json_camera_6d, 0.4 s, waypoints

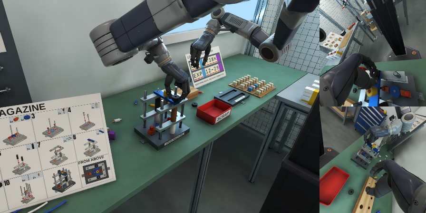R 195 -204 1041, -5 86 51, -74 31 -60, 43, tips 15 18 124, 23 75 125, 6 76 125, -10 40 66, -22 39 59. L 62 -38 857, -5 86 51, -96 -19 22, 23, tips 14 -28 124, 24 -67 125, 6 -66 125, -11 -43 56, -22 -42 51. Base. Camera 608, 5 -85 -52
{"right": {"position": [0.195, -0.204, 1.041], "rotation": [0.675, 0.409, -0.614, -0.736, 0.313, -0.601], "gripper": 0.043, "thumb": [0.015, 0.018, 0.124], "index": [0.023, 0.075, 0.125], "middle": [0.006, 0.076, 0.125], "ring": [-0.010, 0.040, 0.066], "little": [-0.022, 0.039, 0.059]}, "left": {"position": [0.062, -0.038, 0.857], "rotation": [-0.289, 0.479, -0.829, -0.956, -0.194, 0.221], "gripper": 0.023, "thumb": [0.014, -0.028, 0.124], "index": [0.024, -0.067, 0.125], "middle": [0.006, -0.066, 0.125], "ring": [-0.011, -0.043, 0.056], "little": [-0.022, -0.042, 0.051]}, "base": [0.000, 0.000, 0.000]}

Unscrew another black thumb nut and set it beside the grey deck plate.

{"right": {"position": [0.195, -0.204, 1.041], "rotation": [0.675, 0.410, -0.614, -0.736, 0.313, -0.600], "gripper": 0.043, "thumb": [0.015, 0.018, 0.124], "index": [0.023, 0.075, 0.125], "middle": [0.006, 0.077, 0.125], "ring": [-0.010, 0.041, 0.066], "little": [-0.021, 0.039, 0.058]}, "left": {"position": [0.062, -0.036, 0.856], "rotation": [0.549, 0.458, -0.699, -0.834, 0.243, -0.496], "gripper": 0.008, "thumb": [0.017, -0.036, 0.122], "index": [0.023, -0.061, 0.124], "middle": [0.006, -0.063, 0.124], "ring": [-0.011, -0.043, 0.055], "little": [-0.021, -0.042, 0.051]}, "base": [0.000, 0.000, 0.000]}
